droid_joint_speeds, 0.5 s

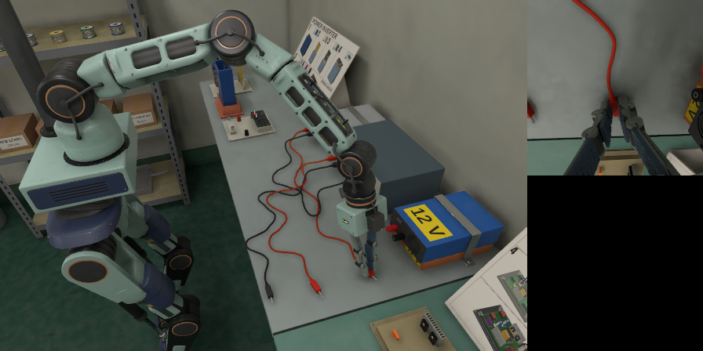R joints 5 74 -36 71 39 36 27, 592 -330 23, 7 -25 -97, 96 29 0, 12. Torso joints 407. Base. Camera 267 -780 731, 16 76 -63, 96 -25 -7

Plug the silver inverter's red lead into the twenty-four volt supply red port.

[-0.02, -0.07, 0.00, 0.05, -0.02, 0.00, -0.04, 1.00, 0.000, 0.000, 0.000, 0.000]
